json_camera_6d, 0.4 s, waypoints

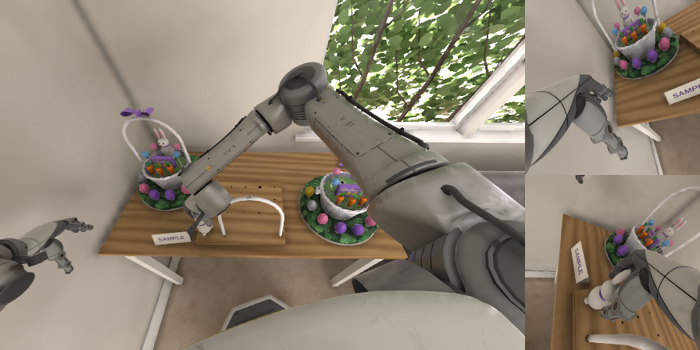R -224 160 646, 0 66 75, -81 -44 38, 60, tips 12 13 134, 26 88 135, 7 89 136, -10 44 71. L -542 211 524, -1 66 76, 30 72 -62, 104, tips 9 10 133, 25 -112 135, 6 -113 135, -11 -113 131. Base. Head -17 49. Camera 720, 0 -66 -75
{"right": {"position": [-0.224, 0.160, 0.646], "rotation": [-0.583, 0.609, -0.537, -0.813, -0.440, 0.383], "gripper": 0.060, "thumb": [0.012, 0.013, 0.134], "index": [0.026, 0.088, 0.135], "middle": [0.007, 0.089, 0.136], "ring": [-0.010, 0.044, 0.071]}, "left": {"position": [-0.542, 0.211, 0.524], "rotation": [0.955, -0.220, 0.197, 0.295, 0.723, -0.625], "gripper": 0.104, "thumb": [0.009, 0.010, 0.133], "index": [0.025, -0.112, 0.135], "middle": [0.006, -0.113, 0.135], "ring": [-0.011, -0.113, 0.131]}, "base": [0.000, 0.000, 0.000], "head": [-0.298, 0.851]}

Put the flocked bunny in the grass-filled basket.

{"right": {"position": [-0.224, 0.159, 0.646], "rotation": [-0.583, 0.610, -0.536, -0.812, -0.442, 0.381], "gripper": 0.044, "thumb": [0.014, 0.022, 0.134], "index": [0.026, 0.080, 0.135], "middle": [0.007, 0.079, 0.136], "ring": [-0.010, 0.044, 0.071]}, "left": {"position": [-0.541, 0.211, 0.524], "rotation": [0.955, -0.220, 0.197, 0.295, 0.723, -0.625], "gripper": 0.104, "thumb": [0.009, 0.010, 0.133], "index": [0.025, -0.112, 0.135], "middle": [0.006, -0.113, 0.135], "ring": [-0.011, -0.113, 0.131]}, "base": [0.000, 0.000, 0.000], "head": [-0.296, 0.851]}
